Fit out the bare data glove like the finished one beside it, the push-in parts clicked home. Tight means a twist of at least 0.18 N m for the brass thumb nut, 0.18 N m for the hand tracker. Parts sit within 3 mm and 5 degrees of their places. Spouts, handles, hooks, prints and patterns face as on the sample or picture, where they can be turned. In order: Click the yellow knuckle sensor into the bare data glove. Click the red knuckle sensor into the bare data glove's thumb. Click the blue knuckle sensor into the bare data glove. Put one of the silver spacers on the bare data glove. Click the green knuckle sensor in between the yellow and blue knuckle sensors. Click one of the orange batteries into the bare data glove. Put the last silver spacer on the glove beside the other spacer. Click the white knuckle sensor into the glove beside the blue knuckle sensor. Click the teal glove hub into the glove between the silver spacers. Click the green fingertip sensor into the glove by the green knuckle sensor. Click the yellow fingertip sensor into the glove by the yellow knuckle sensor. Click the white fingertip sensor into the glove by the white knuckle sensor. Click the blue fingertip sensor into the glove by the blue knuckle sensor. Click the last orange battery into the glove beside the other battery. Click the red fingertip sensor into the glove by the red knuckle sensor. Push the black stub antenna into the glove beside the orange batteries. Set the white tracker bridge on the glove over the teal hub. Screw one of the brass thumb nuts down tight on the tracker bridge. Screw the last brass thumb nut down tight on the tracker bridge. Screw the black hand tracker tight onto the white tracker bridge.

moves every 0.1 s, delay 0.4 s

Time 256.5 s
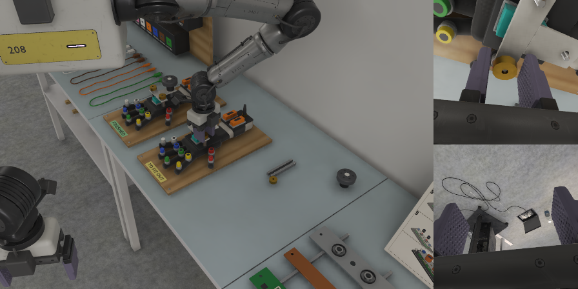C542 R425657348500600500599500510094e347620372 L489718505500600501569500573032e550616506

L501500500500533500500
L501500500500550500500
L501500500500556500500
L501500500500557500500
L501500500500557500500
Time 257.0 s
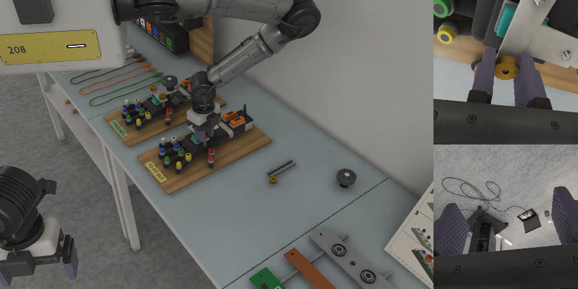C542 R425657348500600500599500510094e347620372 L489718505500600501576500565024e550617505

L501500500500557500500
L501500500500557500500
L501500500500557500500
L501500500500557500500
L501500500500557500500
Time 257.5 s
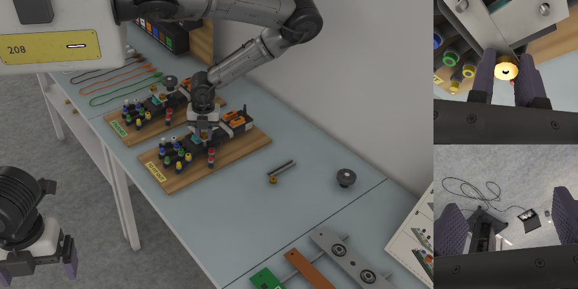C542 R425657348500600500599500510094e347620372 L489718505500600501598500482024e551618502

L501500500500557500500e501504490
L501500500500557500500
L501500500500557500500
L501500500500557500500
L501500500500557500500
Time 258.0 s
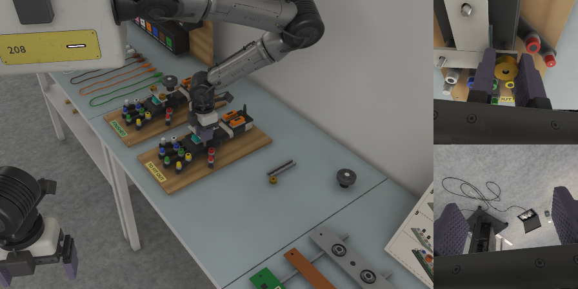C542 R425657348500600500599500510094e347620372 L489718505500600500538500408024e552619498

L501500500500557500500
L501500500500557500500
L501500500500557500500
L501500500500557500500
L501500500500545500500
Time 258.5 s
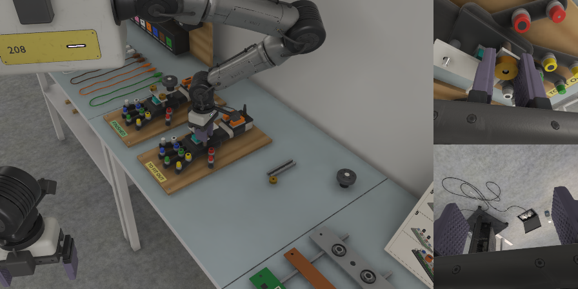C542 R425657348500600500599500510094e347620372 L489718505500600500435500424024e553621493

L501500500500524500500
hold
hold
hold
L501500500500517500500
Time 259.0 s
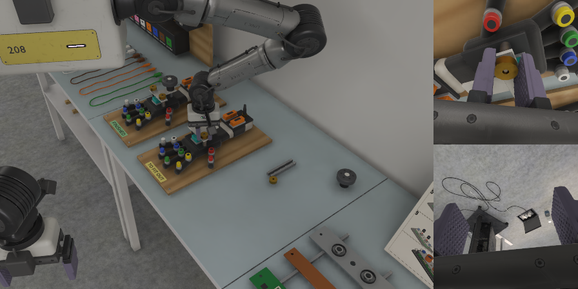C542 R425657348500600500599500510094e347620372 L489718505500600500400500503024e553622491

L501500500500534500500
L501500500500542500500
L501500500500543500500e500504491
L501500500500545500500
L500500499500545500500
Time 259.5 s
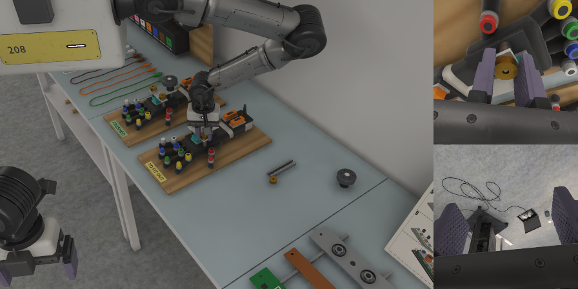C542 R425657348500600500599500510094e347620372 L489718505500600500402500520024e553622490

L500500500500544500500
L500500500500541500500
L500500500500527500500
hold
hold
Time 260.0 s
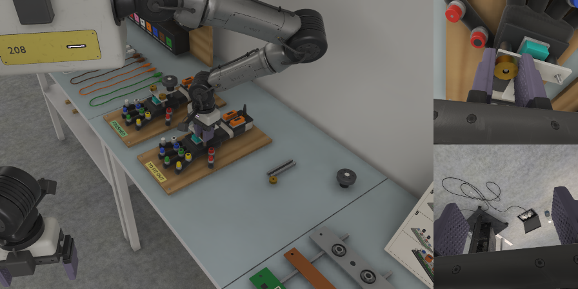C542 R425657348500600500599500510094e347620372 L489718505500600500443500582023e553624486

hold
hold
hold
hold
hold
L499500500500502500510
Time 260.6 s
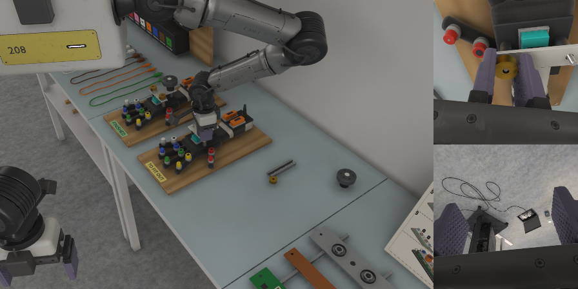C542 R425657348500600500599500510094e347620372 L489718505500600500470500595023e553624485

hold
hold
hold
hold
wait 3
L501488500500499500500
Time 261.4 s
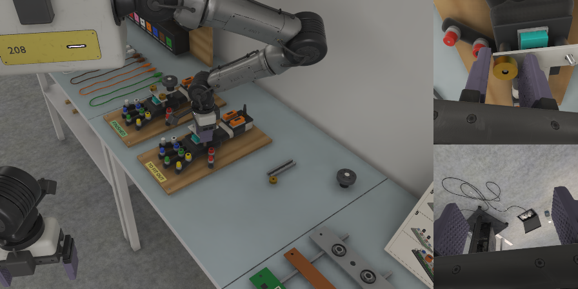C542 R425657348500600500599500510094e347620372 L489718505500600500471500596033e553624485

L503478499500494500500
L510479495500478500500
L517489490499461500507
L521499487499450500500
L522504487500447500500
L523507487500446500500
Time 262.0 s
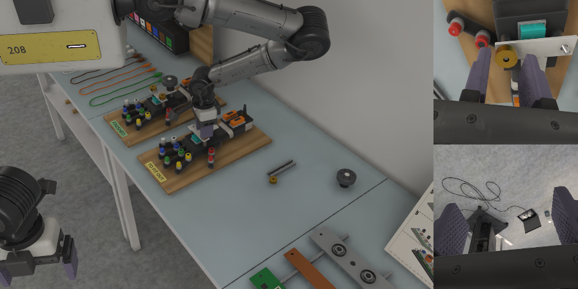C542 R425657348501600500599499510094e347620372 L491712504500600500459500591033e555618486

L523508487500446500500
L523508487500445500500
L523508487500445500500
L523508487500445500500
L523508487500446500500
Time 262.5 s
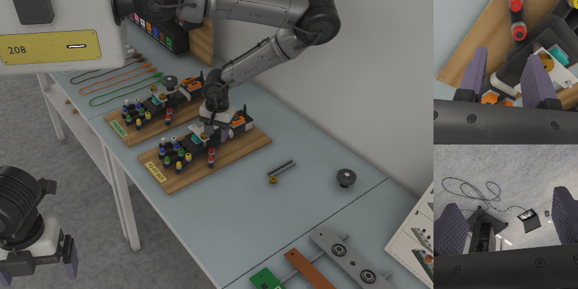C542 R425657348501600500599500510094e347620372 L502713497500600500403500523040e558609486

L522507487500446500500
L522508487500446500500
L523508487500445500500
L523508487500445500500
L523507487500445500500
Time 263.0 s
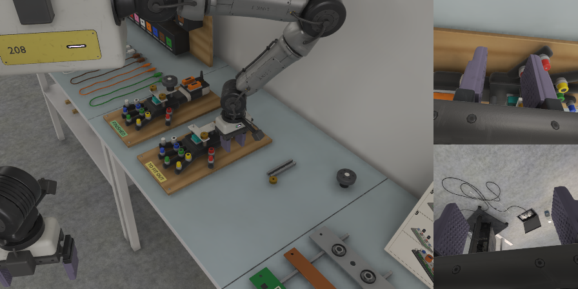C542 R425657348500600500599500510094e347620372 L513717491500600500425500434040e559604484

L522508487500446500500
L522508487500446500500
L523508487500446500500
L523507486500446500500
L523507487500446500500
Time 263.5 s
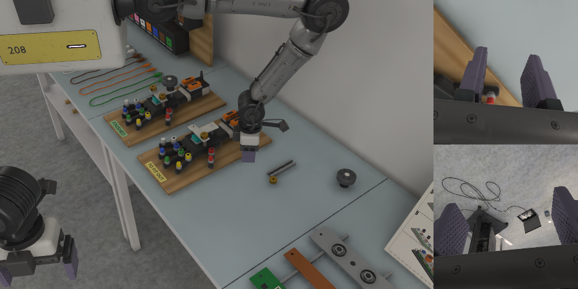C542 R425657348500600500599500510094e347620372 L525721484500600500512500401040e559601483

L522508487500447500500
L520509488500451500500
L515512491500462500500
L510513494500474500500
L505509497500487500500
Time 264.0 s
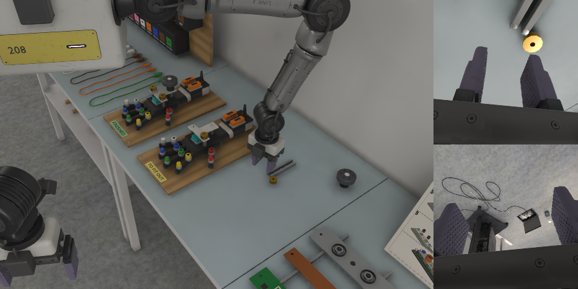C542 R425657348500600500599500510094e347620372 L536725477500600500588500452040e560601483

hold
hold
hold
L500507500
L501514500
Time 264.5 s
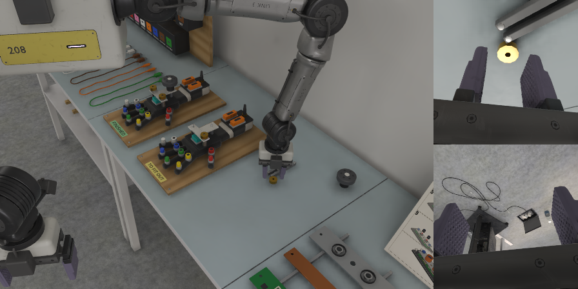C542 R425657348500600500599500510094e347620372 L541730474499600500600501492040e559604483

L500518500
L501516500e497515497
L501510499
hold
hold
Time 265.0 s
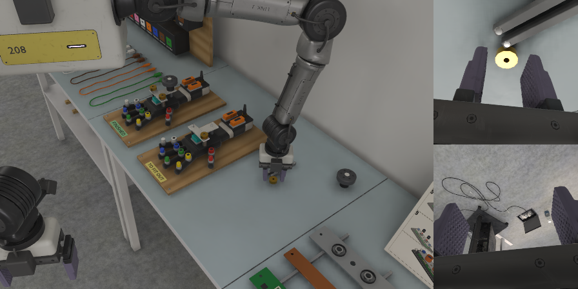C542 R425657348500600500599500510094e347620372 L542734474500600500600500491040e559607483

L499500501500500500460
hold
L500500500
hold
hold
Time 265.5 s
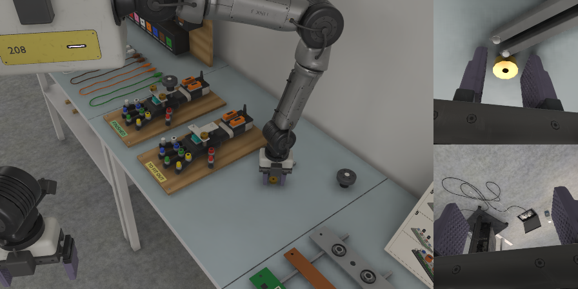C542 R425657348500600500599500510094e347620372 L542737474500600500600500491040e558611482

hold
hold
hold
L499488501
L496476503500498500500
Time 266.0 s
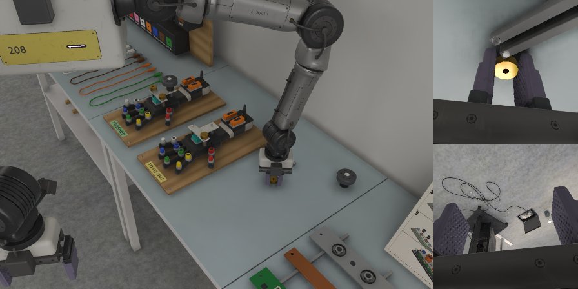C542 R425657348500600500599500510094e347620372 L542737474500600500600500491022e558611482

L486465510500494499500
L473462519500490500500
L459468529500486500500
L452478534500482500500
L447485537500480501500
L446486537500480501500
